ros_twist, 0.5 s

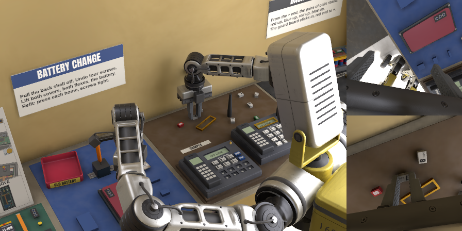R 593 -224 19, -1 0 -100, -44 -90 1, 19. L 410 280 186, 0 0 -100, 45 -89 0, 110. Base. Camera -405 1052 1235, 52 -61 -60, -77 -64 -1

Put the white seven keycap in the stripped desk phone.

right_twist: {linear: {x: -0.026, y: 0.020, z: 0.030}, angular: {x: 0.00, y: 0.00, z: -0.38}}
right_gripper: {position: 0.000}
left_twist: {linear: {x: 0.000, y: 0.000, z: 0.000}, angular: {x: 0.00, y: 0.00, z: 0.00}}
left_gripper: {position: 0.110}
cmd_vel: {linear: {x: 0.000, y: 0.000}, angular: {z: 0.000}}
